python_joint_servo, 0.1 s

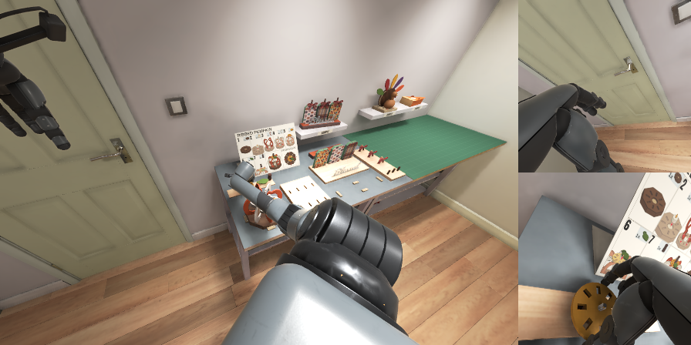R joints 16 32 3 60 -1 -58 58, 563 -594 38, 0 -1 -100, 50 -86 0, 56, tips 17 -5 123, 28 92 125, 6 44 75, -13 40 67. L joints 113 35 -68 66 -100 90 -125, 588 -79 571, 0 0 -100, -100 0 0, 96, tips 17 13 122, 29 -106 123, 6 -107 125, -18 -107 121. Torso joints 742. Camera 100 -69 726, 44 -62 -65, -81 -59 0
right.servo_j([0.281, 0.554, 0.045, 1.048, -0.016, -1.012, 1.019])
right.gripper.move(0.056)
right.move_thumb(0.017, -0.005, 0.123)
right.move_index(0.028, 0.092, 0.125)
right.move_middle(0.006, 0.044, 0.075)
right.move_ring(-0.013, 0.040, 0.067)
left.servo_j([1.980, 0.604, -1.186, 1.145, -1.754, 1.570, -2.180])
left.gripper.move(0.096)
left.move_thumb(0.017, 0.013, 0.122)
left.move_index(0.029, -0.106, 0.123)
left.move_middle(0.006, -0.107, 0.125)
left.move_ring(-0.018, -0.107, 0.121)
torso.move(0.742)

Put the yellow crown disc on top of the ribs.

right.gripper.move(0.054)
right.move_index(0.027, 0.086, 0.125)
right.move_middle(0.006, 0.044, 0.074)
right.move_ring(-0.013, 0.040, 0.068)
